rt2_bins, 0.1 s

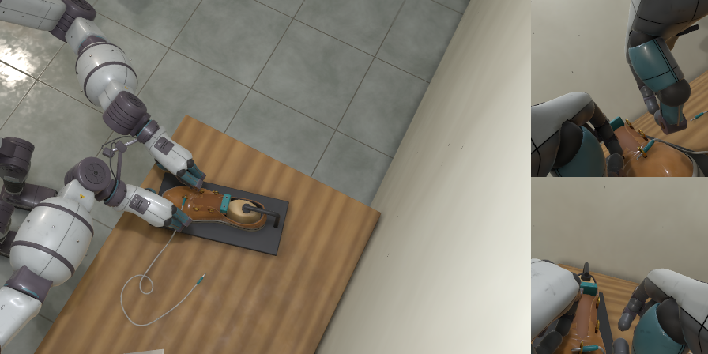R 711 -95 91, 39 17 -90, 85 -44 29, 3, tips 25 41 134, 27 76 136, 9 54 92. L 733 -9 77, 52 -23 -82, -75 34 -57, 0, tips 24 -51 132, 28 -66 135, 9 -55 82. Base. Camera 935 -516 1613, -2 35 -94, 98 19 5

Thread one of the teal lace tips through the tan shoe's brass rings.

0 128 128 128 128 128 128 249 128 128 128 128 128 128 128 128 128 128 128 128 128 128 128 255 128 128 128 128 128 128 128 129 130 128 128 128
